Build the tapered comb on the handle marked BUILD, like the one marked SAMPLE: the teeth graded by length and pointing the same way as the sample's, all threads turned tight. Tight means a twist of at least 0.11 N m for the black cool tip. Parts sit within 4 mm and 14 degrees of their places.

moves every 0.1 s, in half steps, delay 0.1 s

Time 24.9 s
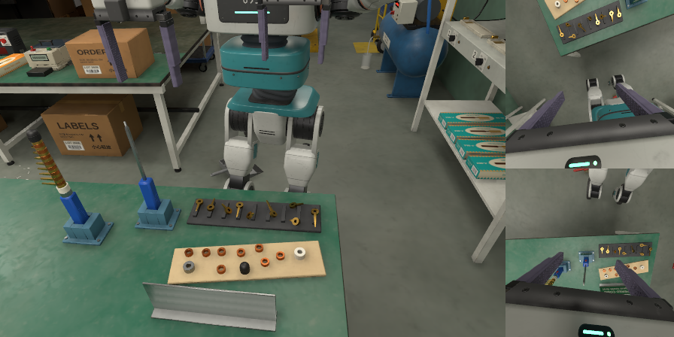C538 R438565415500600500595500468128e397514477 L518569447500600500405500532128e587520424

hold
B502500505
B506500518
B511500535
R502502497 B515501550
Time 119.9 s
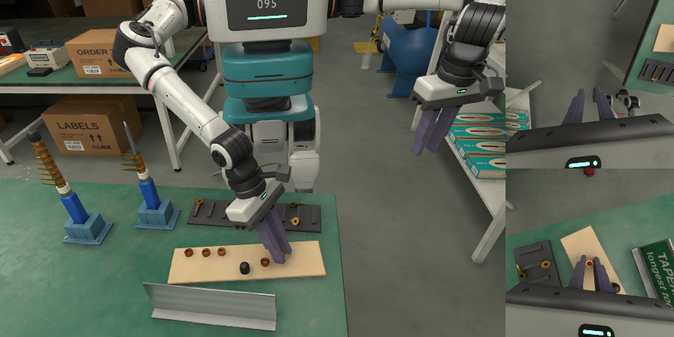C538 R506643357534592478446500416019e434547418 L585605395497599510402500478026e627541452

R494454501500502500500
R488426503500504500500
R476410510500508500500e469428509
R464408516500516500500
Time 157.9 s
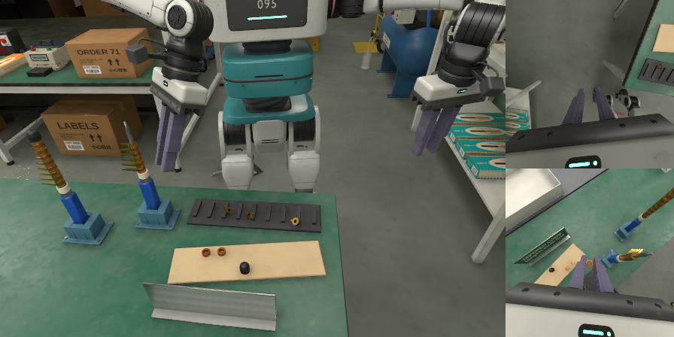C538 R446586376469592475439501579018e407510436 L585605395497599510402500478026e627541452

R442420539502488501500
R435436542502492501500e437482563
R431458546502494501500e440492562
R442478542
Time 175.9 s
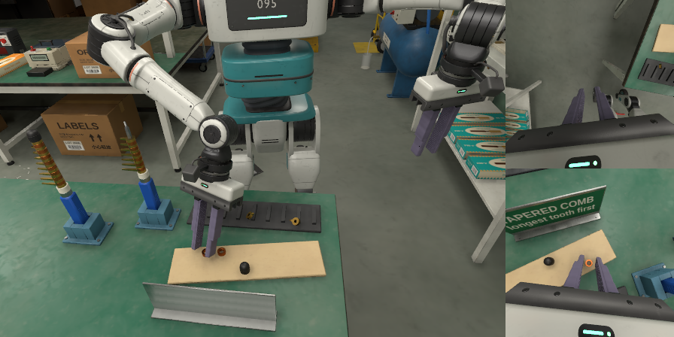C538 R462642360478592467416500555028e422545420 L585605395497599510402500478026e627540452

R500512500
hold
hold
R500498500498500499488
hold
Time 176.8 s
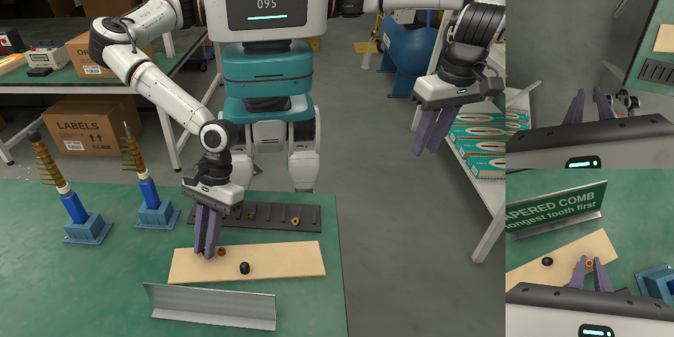C538 R462643360479592466416501555018e422545420 L585605395497599510402500478026e627540452

R500498500
R500486500
R500468500
R498440503502496501500
R494416505502490501500
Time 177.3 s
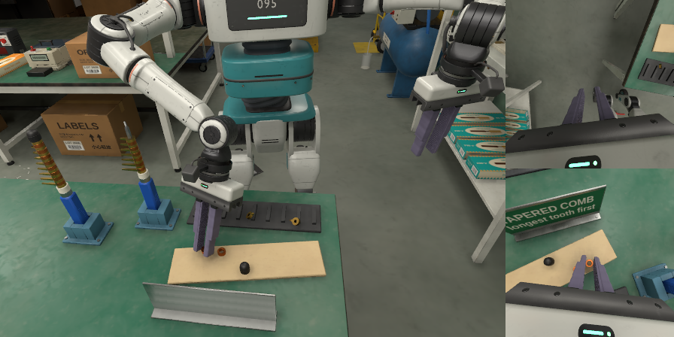C538 R462638360479592466416500554018e420541421 L585605395497599510402500478026e627540452

R489404509500482500500e460436520
R483402513500474500500
R480404517500470500500
R477406521500468500500
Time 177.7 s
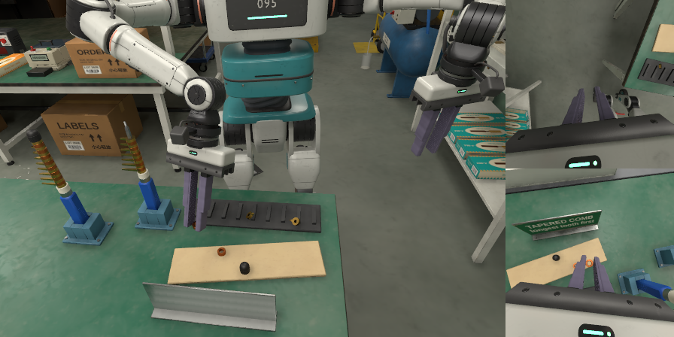C538 R459617363484592463408500540018e409528427 L585605395497599510402500478026e627540452

R475408524502468501500
R470408528502470501500
R466412530502470501500
R464414533500468500500e442476562
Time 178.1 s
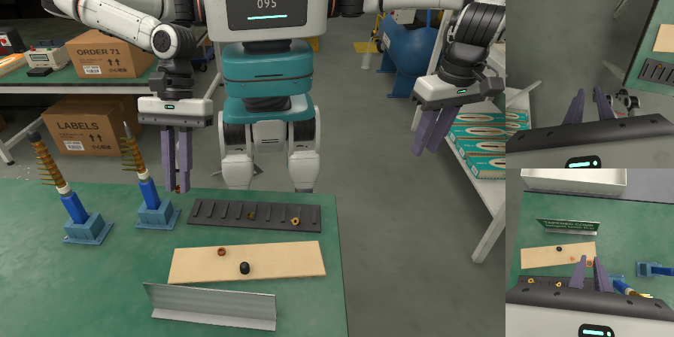C538 R453596368493592460401500517018e395521439 L585605395497599510402500478026e627540452

R457418538500468500500e440484568
R454424543502470501500e443494568
R447434548502470501500
R442444549502472501500
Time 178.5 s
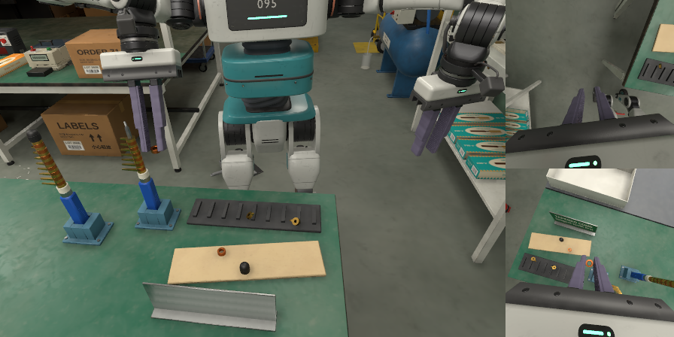C538 R443578377503591459400500492018e382520455 L585605395497599510402500478026e627540452

R442462549503480500500
R447480545503488500500
R461494533
R476502520
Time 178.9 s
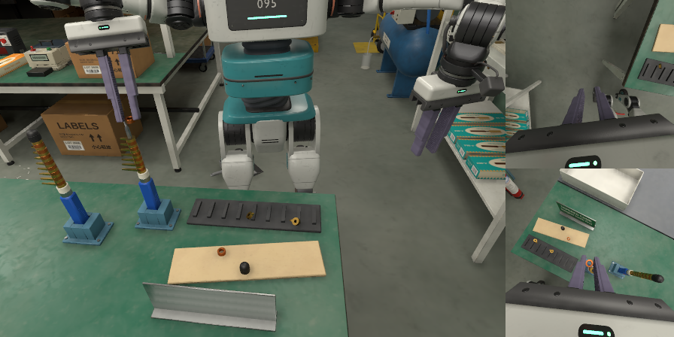C538 R431571388509592461402501479018e373525467 L585605395497599510402500478026e627540452

R489504509
R495502504
hold
hold
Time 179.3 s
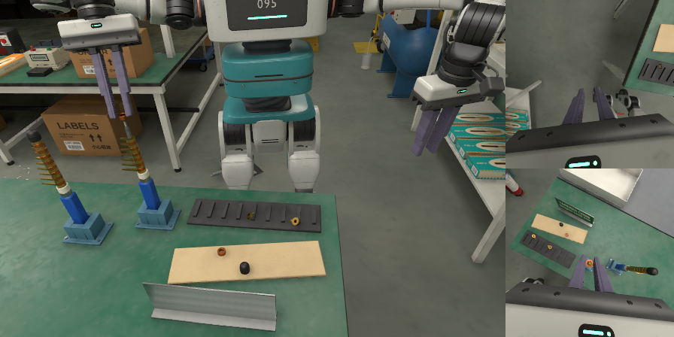C538 R429571390509592461402500479018e372526469 L585605395497599510402500478026e627540452

hold
R500508500
R497518500
R497522500
R500524500
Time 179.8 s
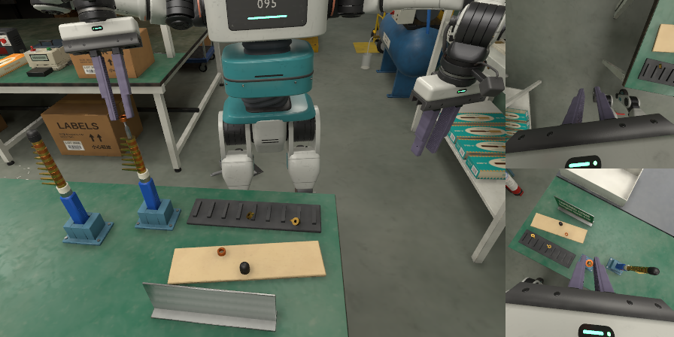C538 R428574390508592461402500479018e372528469 L585605395497599510402500478026e627540452

R503530500
R500534500
R498530499
R500524500500500500510
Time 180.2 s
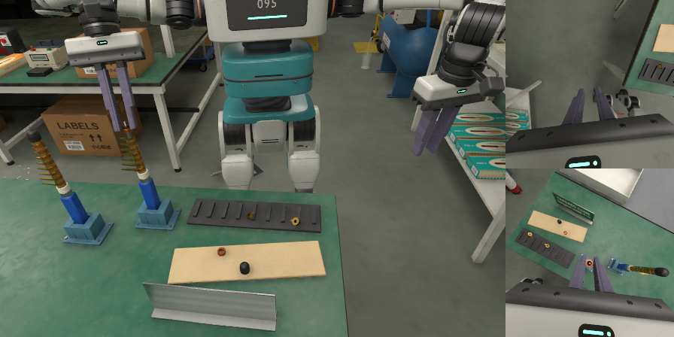C538 R429581390508592461402500479018e371530469 L585605395497599510402500478026e627540452

R502512501
hold
R500500500
R499500502
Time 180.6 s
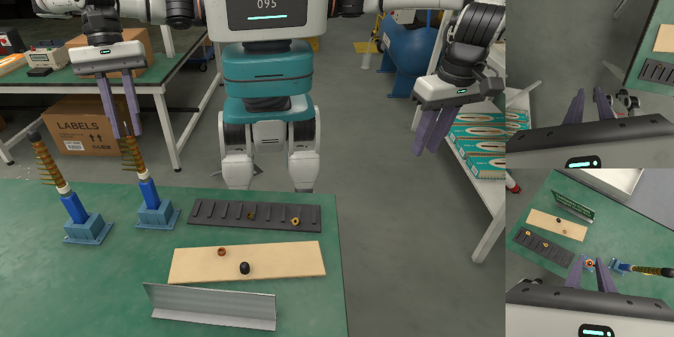C538 R429583390508592461402500479028e371530469 L585605395497599510402500478026e627540452

R496492512
R497484528
R510478547
R528482557500504500500e498490516
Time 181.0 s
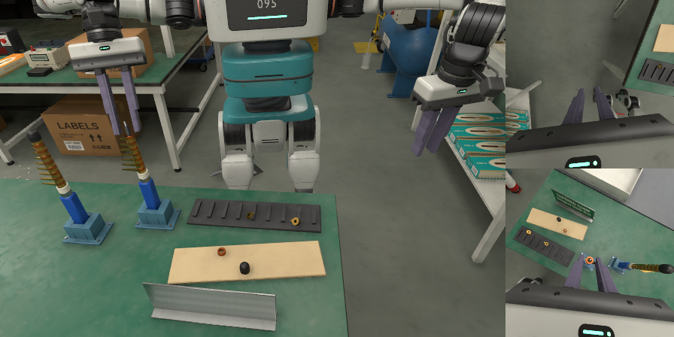C538 R428581394508592461402500479028e370531473 L585605395497599510402500478026e627540452

R556500539504516501500
R579518511509526501496
R580526492512532501500
R572524486513536499500
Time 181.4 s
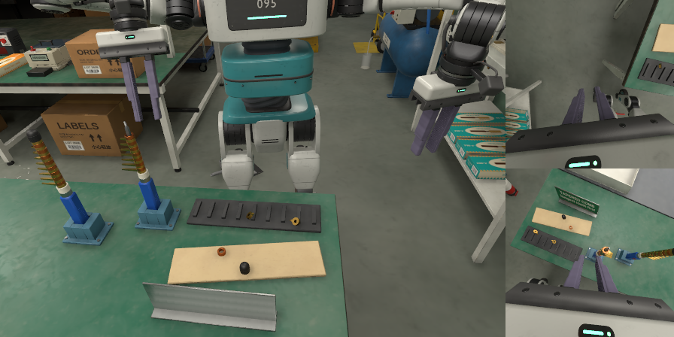C538 R442582400502593464400500493028e378521460 L585605395497599510402500478026e627540452

R565524486511536498500
R563526484510536497500e572468429
R562526483511536495500
R563526482511534495500
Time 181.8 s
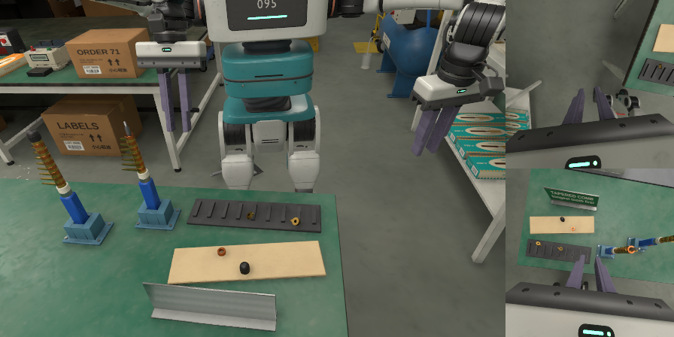C538 R456587397494596473402500521024e394514443 L585605395498599510402500478026e627541452

R561528480511534495500
R560528482511536495500
R560528482509536494500
R561528480508534493500
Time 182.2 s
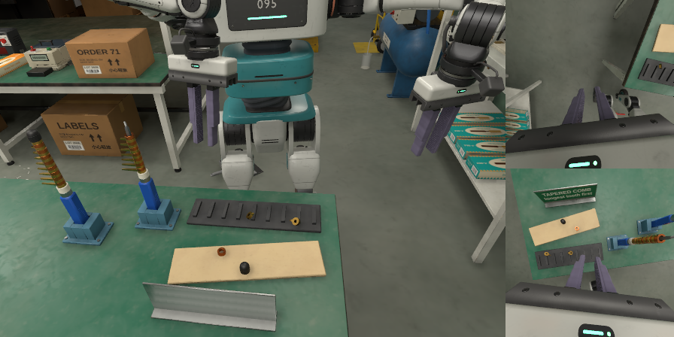C538 R470593393491598484412499547024e410515432 L585605395498599510402500478026e627541452

R559530481508534493500
R559532481509536491500
R559534481507536490500
R559534481506534492500
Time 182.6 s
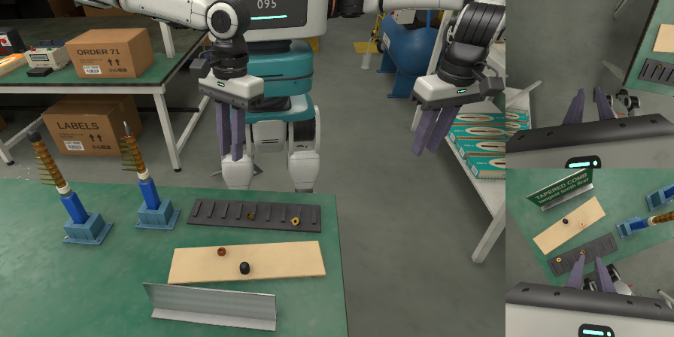C538 R483600389493600493428499569024e423520424 L585605395497599510402500478026e627541452

R557534482506534492500
R557538482505536489500e546522484
R555540483504536488500e543526485
R555542483504536488500
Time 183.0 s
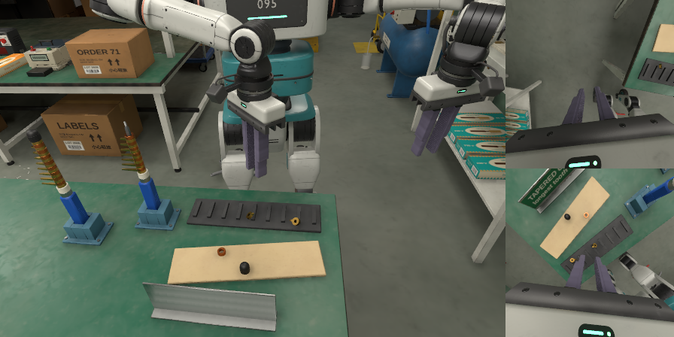C538 R496608385499600500449500586024e434526420 L585605395497599510402500478026e627540452

R557552482504534488500
R557562482503530490500
R547568487502520494500
R533562492500510497500
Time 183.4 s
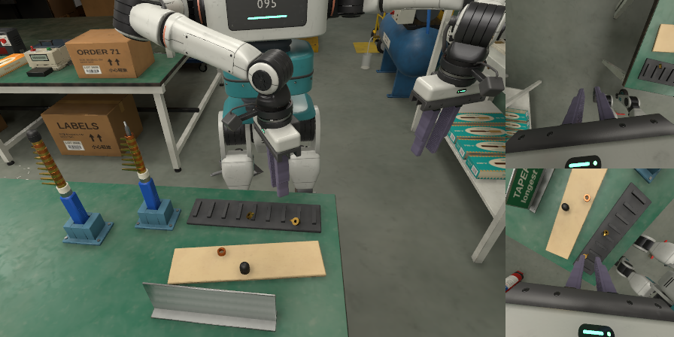C538 R508621381506600503472499596024e444536418 L585605395497599510402500478026e627540452

R518542496
R506520499
R500506500
hold
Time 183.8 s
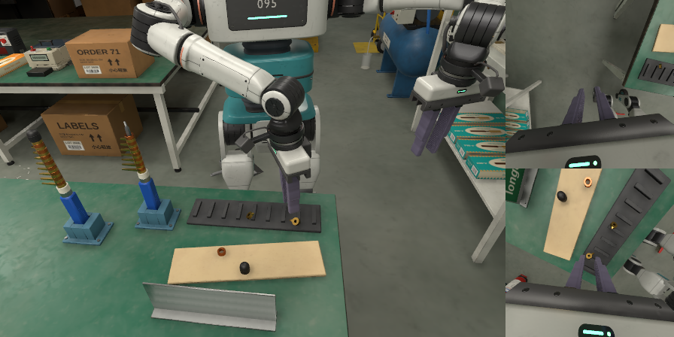C538 R512629381507600502474500597024e446540418 L585605395497599510402500478026e627540452

hold
R501516498512500504500
R504534498522498507500
R507546500525498506500
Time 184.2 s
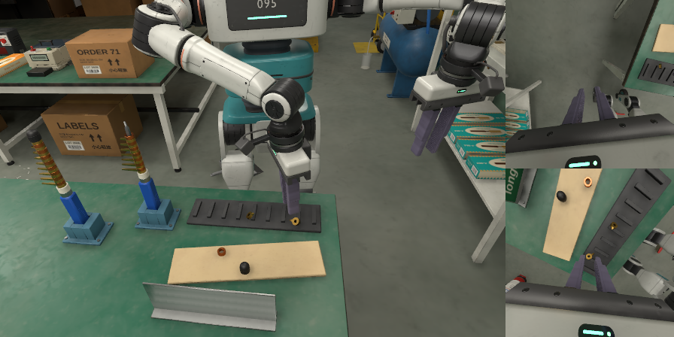C538 R512631380505600508474493596024e452545418 L585605395497599510402500478026e627540452

R504550501522498507500
R502544501515498503500
R500532500
R497518498
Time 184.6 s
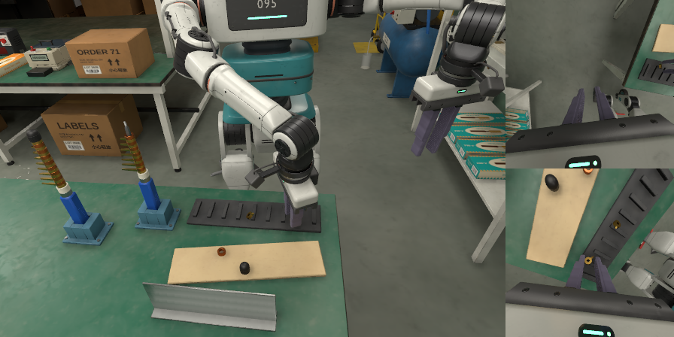C538 R513641381502597523473478594024e466556422 L585605395497599510402500478026e627540452

hold
hold
R501500498499500502492
hold
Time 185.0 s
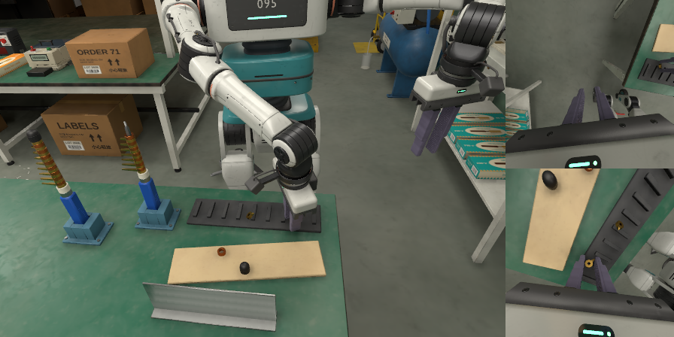C538 R512642381502597522473479594024e466557422 L585605395497599510402500478026e627540452

R500500500
hold
hold
hold
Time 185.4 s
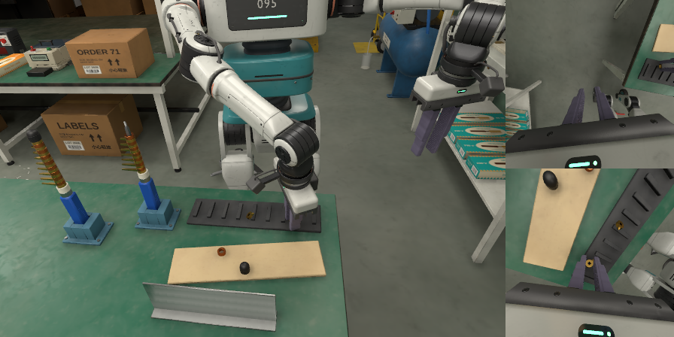C538 R513642381501598522473479594018e466557422 L585605395497599510402500478026e627540452

hold
R500488500
R498470499
R492442501
R480418503498498503500
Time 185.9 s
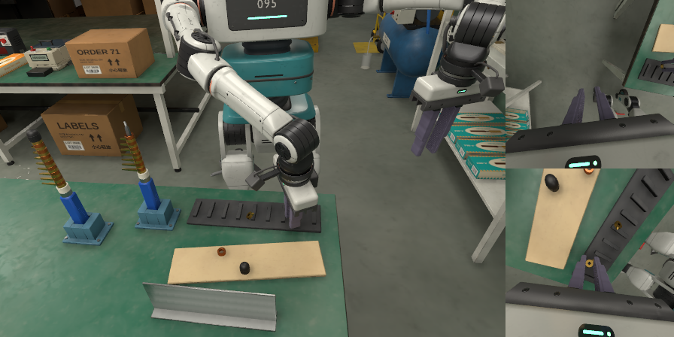C538 R512638381501598522473479594018e462552420 L585605395497599510402500478026e627540452

R466404502493496510500
R454402506491492516500
R440406508489488519500
R430412508486488522500
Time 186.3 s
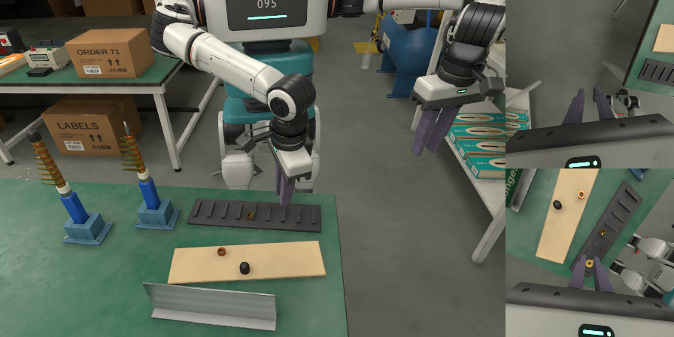C538 R504617381492598515470483594018e451534419 L585605395497599510402500478026e627540452

R422416508485488521500
R420420508485486521500
R416426510485486521500
R413430511485486521500
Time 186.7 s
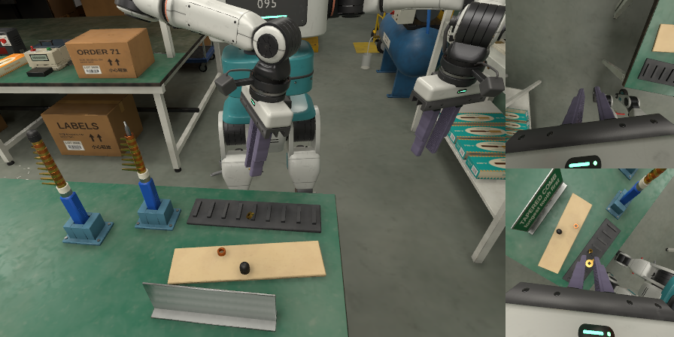C538 R487599383476597501463490592018e439518422 L585605395497599510402500478026e627540452

R409432510483486523500e447434535
R406434510483486523500
R405440512483484520500
R402444512483484520500
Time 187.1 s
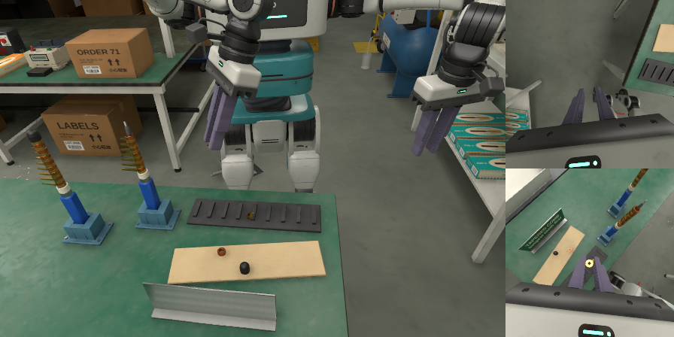C538 R466584385462591484454496589018e425505431 L585605395497599510402500478026e627541452

R399448513483484520500
R399454513483486520500
R403464514488490516500
R409474513493494512500
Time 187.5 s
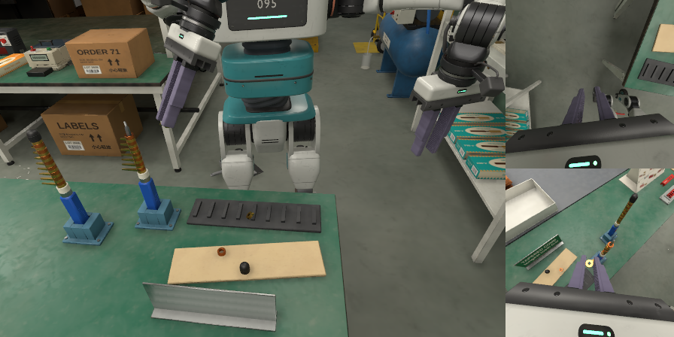C538 R444573388453582467444501583018e408500443 L585605395497599510402500478026e627541452

R427486511497498508500e449500539
R450496508e464502528
R468500504
R480502503
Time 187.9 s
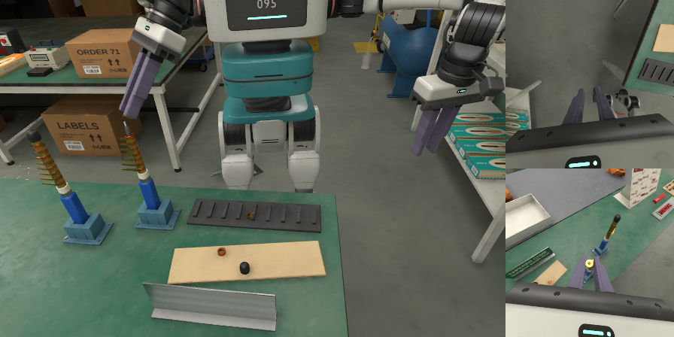C538 R430570390450579464442501582018e398501449 L585605395497599510402500478026e627540452

R489502502
R494502501
hold
hold
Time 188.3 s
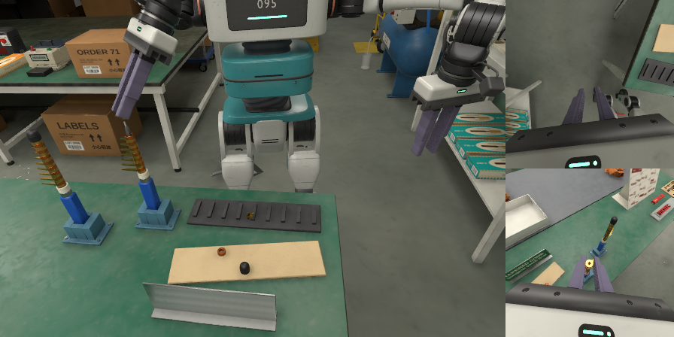C538 R427571391450579465442500582018e397501450 L585605395497599510402500478026e627540452

R498504499
R497510498
R497516498
R498518499
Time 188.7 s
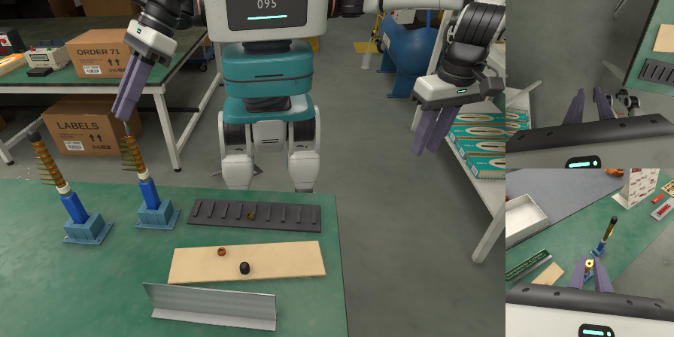C538 R427572390450579465443500582018e397502449 L585605395497599510402500478026e627540452

R500522500
R500526500
R500528500
R500526500500500500510
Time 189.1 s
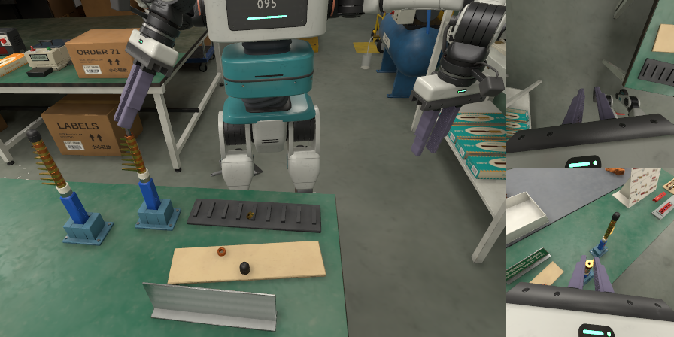C538 R427577390450579465443500582018e397504448 L585605395497599510402500478026e627540452

R502516501
hold
hold
hold
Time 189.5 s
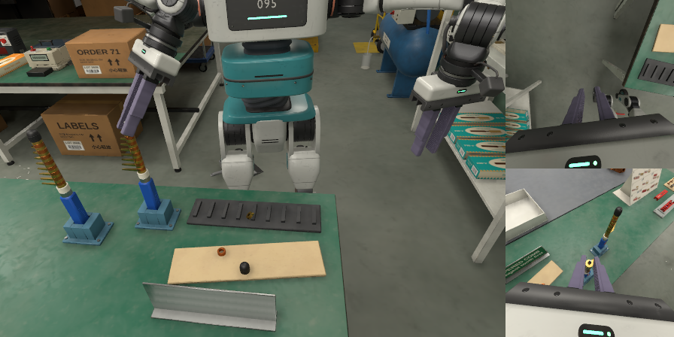C538 R427580390450579465443500582029e397505447 L585605395497599510402500478026e627540452

hold
R502498501
R510490507
R524484515500498500500
R550482519500496500500e535476489
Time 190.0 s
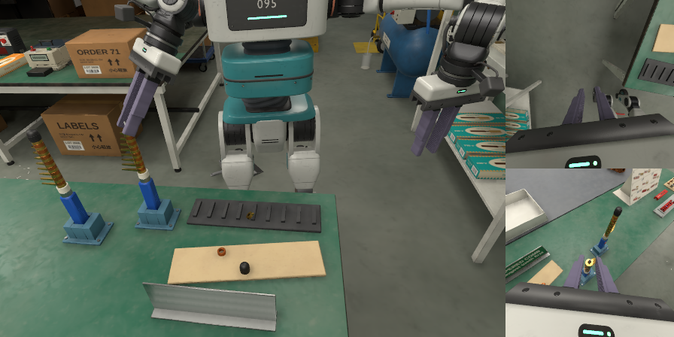C538 R429579391450579465442500582028e398503447 L585605395497599510402500478026e627540452

R574488514501494498500e551474478
R577514489504482495500e546494471
R568542465506470495500
R556556454508464493500
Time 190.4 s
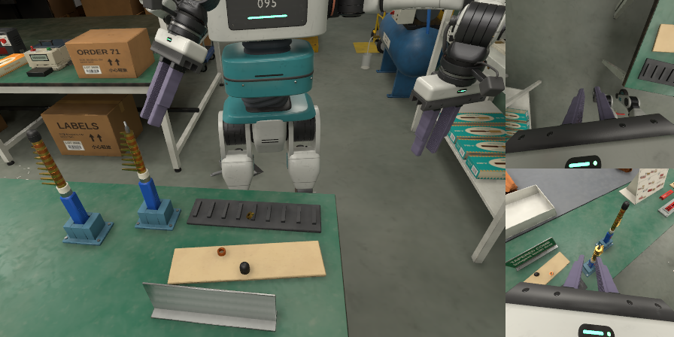C538 R444580392455580461434500575028e408502441 L585605395497599510402500478026e627540452

R550560452509462491500
R547562455509462491500
R545564459508462493500
R546566461508462493500
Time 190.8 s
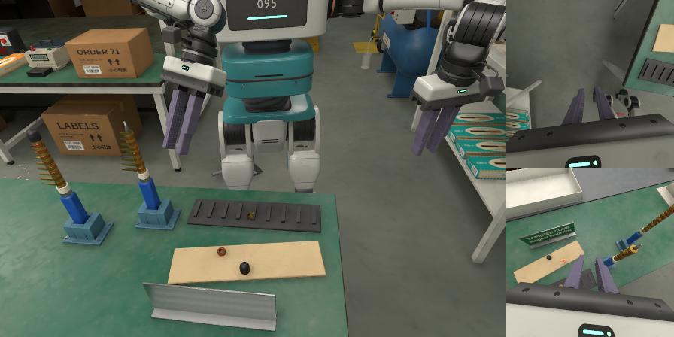C538 R455593382471585456416499554028e409510435 L585605395497599510402500478026e627540452

R544568463509462494500
R542570466508462496500e509538477
R540572470508464496500e511538478
R538576471508464496500e511544478
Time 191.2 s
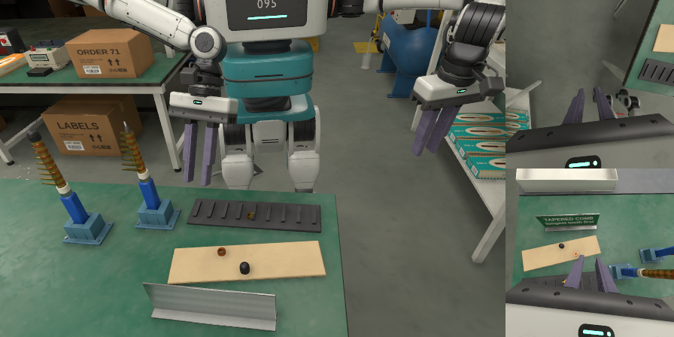C538 R465608374486589456404499528028e411519429 L585605395497599510402500478026e627540452

R533580472510464497500e511548478
R524576473507474498500
R516568475504486498500
R507544483
